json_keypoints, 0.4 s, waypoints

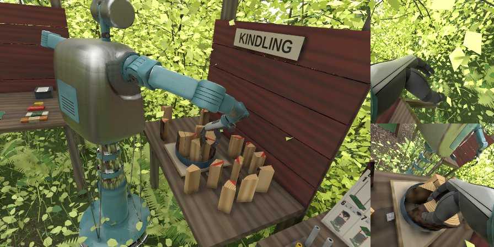R 289 -452 946, 0 1 -100, -22 97 1, 34, tips 15 19 124, 21 65 125, 3 73 126. L 363 501 1034, 0 0 -100, -88 -48 0, 62, tips 15 -8 124, 21 -85 126, 4 -85 126. Base. Camera -472 -881 1487, 70 55 -46, 64 -76 8
{"right": {"points": [289.1, -453.4, 1065.7, 295.5, -478.3, 945.4, 283.3, -425.3, 946.0], "thumb": [15.1, 19.4, 124.1], "index": [21.3, 64.9, 124.9], "middle": [3.1, 72.7, 126.1]}, "left": {"points": [362.6, 500.3, 1154.4, 327.0, 481.0, 1034.2, 398.8, 520.3, 1034.5], "thumb": [15.2, -8.2, 124.4], "index": [21.4, -84.9, 125.5], "middle": [4.2, -85.3, 125.7]}, "base": [0.0, 0.0, 0.000]}

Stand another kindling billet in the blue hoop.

{"right": {"points": [289.1, -453.9, 1066.8, 295.7, -479.3, 946.5, 283.3, -425.6, 947.2], "thumb": [15.1, 18.3, 124.2], "index": [21.3, 65.7, 124.5], "middle": [2.6, 73.9, 125.9]}, "left": {"points": [362.9, 500.1, 1154.3, 327.3, 480.9, 1034.2, 399.1, 520.1, 1034.5], "thumb": [15.0, -8.2, 124.4], "index": [21.4, -84.9, 125.6], "middle": [4.2, -85.1, 125.7]}, "base": [0.2, -0.1, 0.000]}
